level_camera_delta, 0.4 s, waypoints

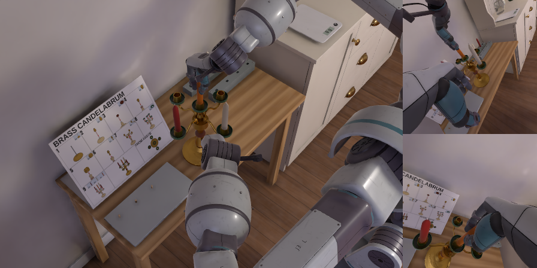R -14 1127 1061, -1 100 1, -55 -2 84, 7, tips 22 43 153, 31 70 155, 6 71 154. L 36 1165 769, 0 100 0, 23 0 -97, 65, tips 22 -15 153, 30 -100 155, 5 -100 155. Base. Camera 1485, 0 79 61, 100 1 0

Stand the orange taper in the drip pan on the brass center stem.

R500500500500500500501t500499500i500501500m500501500 L500500500500500500499t500500500i500500500 B500500500
